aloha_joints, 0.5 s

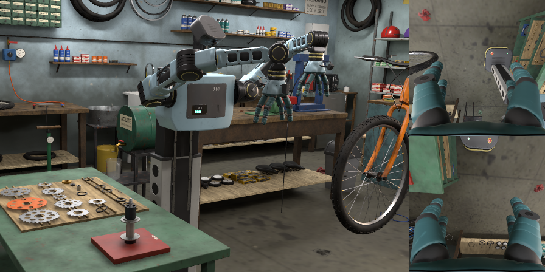R joints 117 3 -103 53 -60 98 134, 532 -11 379, -3 1 -100, -8 100 1, 112, tips 19 -66 131, 19 66 131, -19 66 131, -19 -66 131. L joints 12 128 10 107 133 -98 109, 353 370 444, 0 0 -100, 0 -100 0, 112, tips 19 66 131, 19 -66 131, -19 -66 131, -19 66 131. Torso joints 719. Base. Camera 1721 -1132 595, -81 57 -17, 57 82 4
[0.205, 2.239, 0.174, 1.864, 2.325, -1.715, 1.910, 1.00, 0.019, 0.066, 0.131, 0.019, -0.066, 0.131, -0.019, -0.066, 0.131, -0.019, 0.066, 0.131, 2.045, 0.056, -1.800, 0.921, -1.049, 1.710, 2.339, 1.00, 0.019, -0.066, 0.131, 0.019, 0.066, 0.131, -0.019, 0.066, 0.131, -0.019, -0.066, 0.131, 0.719, 0.000, 0.000, 0.000]

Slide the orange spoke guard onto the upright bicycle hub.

[0.208, 2.237, 0.172, 1.867, 2.324, -1.714, 1.911, 1.00, 0.019, 0.066, 0.131, 0.019, -0.066, 0.131, -0.019, -0.066, 0.131, -0.019, 0.066, 0.131, 1.911, 0.443, -1.819, 1.050, -1.083, 1.702, 1.639, 1.00, 0.019, -0.066, 0.131, 0.019, 0.066, 0.131, -0.019, 0.066, 0.131, -0.019, -0.066, 0.131, 0.719, 0.000, 0.000, 0.001]
